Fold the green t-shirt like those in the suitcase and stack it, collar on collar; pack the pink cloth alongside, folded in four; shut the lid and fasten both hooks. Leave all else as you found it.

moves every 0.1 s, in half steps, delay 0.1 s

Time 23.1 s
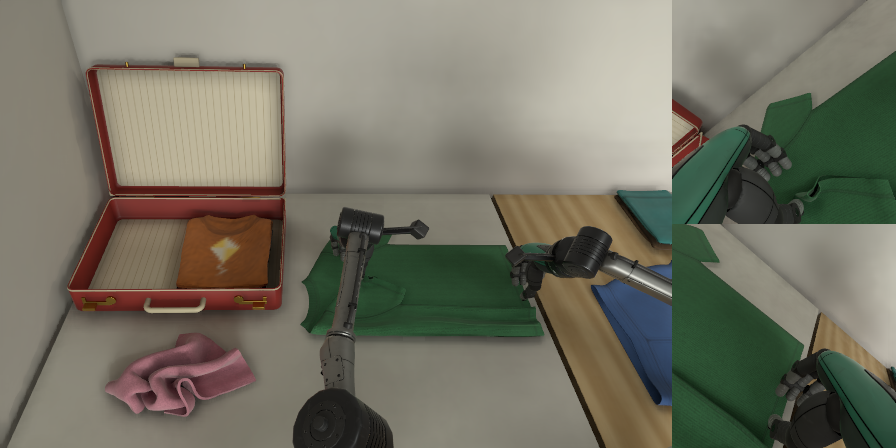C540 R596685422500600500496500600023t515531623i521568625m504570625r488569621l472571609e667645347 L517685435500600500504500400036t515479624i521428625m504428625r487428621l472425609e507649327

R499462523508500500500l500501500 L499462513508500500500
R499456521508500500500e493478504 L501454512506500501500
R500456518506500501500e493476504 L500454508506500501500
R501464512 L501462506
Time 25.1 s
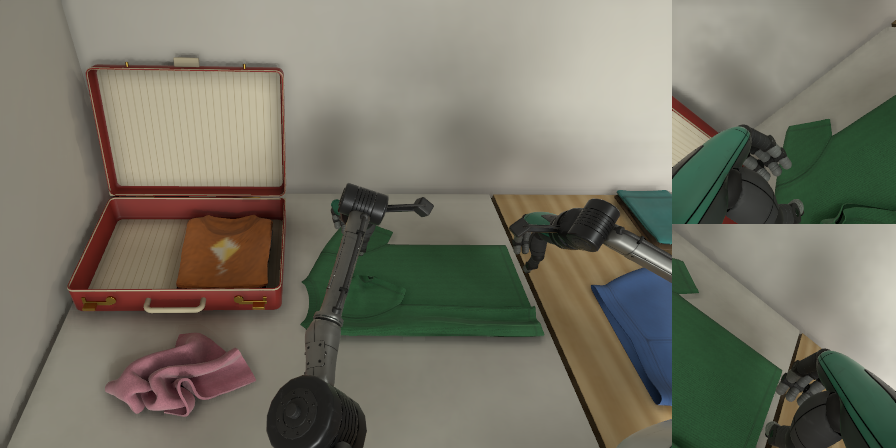C540 R596672430499600508496492600031t515524625i521570625m504570626r488571621l473573609e663640348 L518672439500600509504509401036t515479624i521428625m504428625r487428621l472425609e499649331

R480500484500492500500 L477502464498494499500 B510510484
R479500482500492500500 L478500462498494499500 B510511482
R477498481500492500500 L476496461500492500500 B511511481
R476500479500492500500 L474500459500492500500e460504471 B512511481
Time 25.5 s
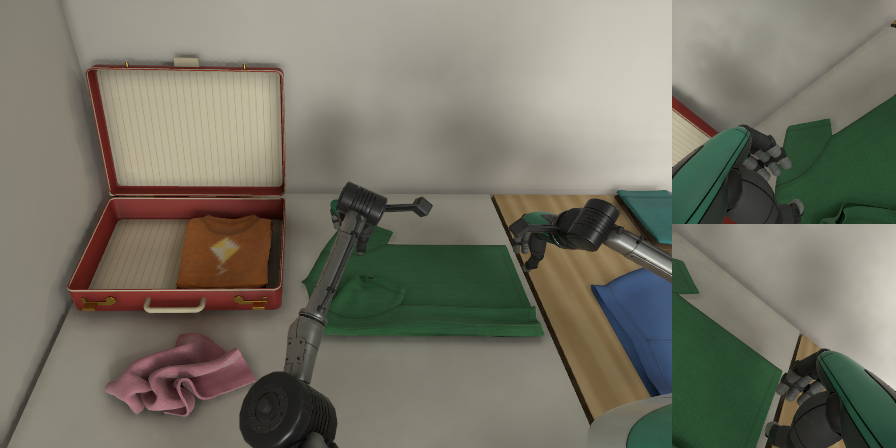C540 R596672430499600508496492600031t515524625i521570625m504570626r488571621l473573609e663641348 L517672439500600509504509400036t515479624i521428625m504428625r487428621l472425609e490652334

R477500481500492500500 L474500461498492500500 B512512481
R477500481500492500500 L474502459498492500500 B512512481
R476500479500492500500 L473500457498492500500 B512512480
R477498481500492500500 L476498459500494500500 B512512480
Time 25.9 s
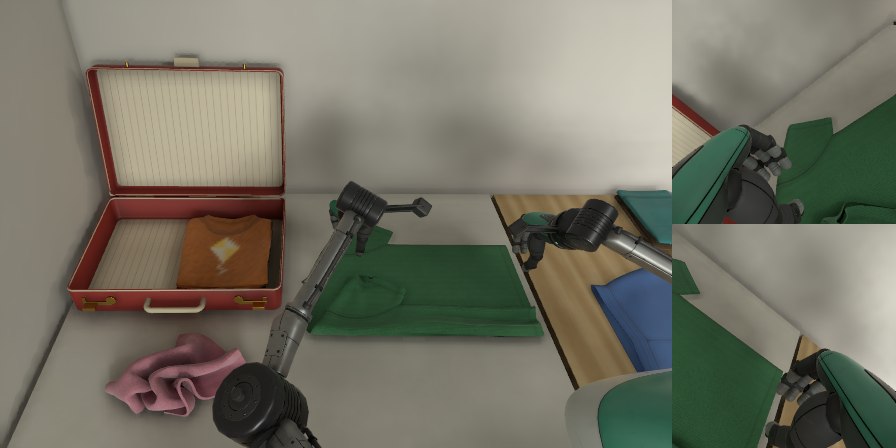C540 R596672430500600508495492600031t515524625i521570625m504570626r488571621l473573609e663641349 L517672439500600509505509401036t515479624i521428625m504428625r487428621l472425609e481653338

R479500482500494500500 L476498461500494500500 B511512481
R477500481500492500500 L474500461498492500500 B511511481
R476498479500492500500 L476498461498492500500 B511511481
R479498482500492500500 L478500462498492500500 B511511482
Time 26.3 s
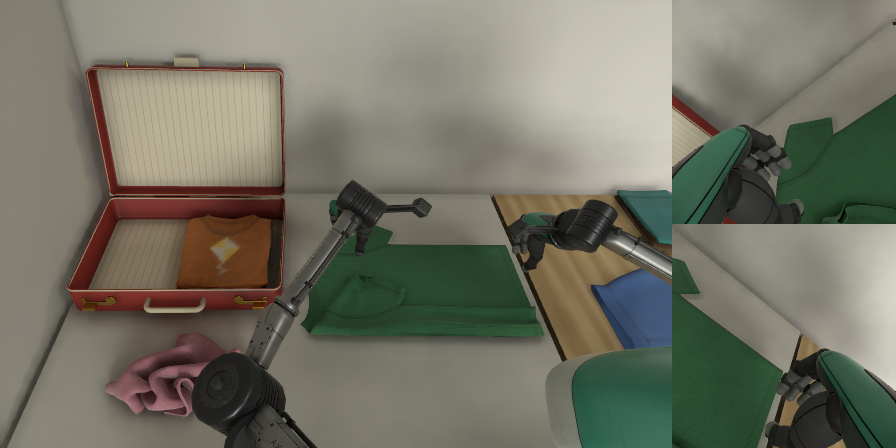C540 R596672430500600509496491600031t515524625i521570625m504570626r488571621l473573609e663642349 L517672439500600509504509400036t515479624i521428625m504428625r487428621l472425609e474654343

R480500484500494500500 L477500464500494498500 B510510484
R482498484500494500500e500494502 L477500466500494498500 B510509485
R484498483500494500500 L482498469500494500500 B509509486
R487498487498494500500 L485500473498496500500 B508508486
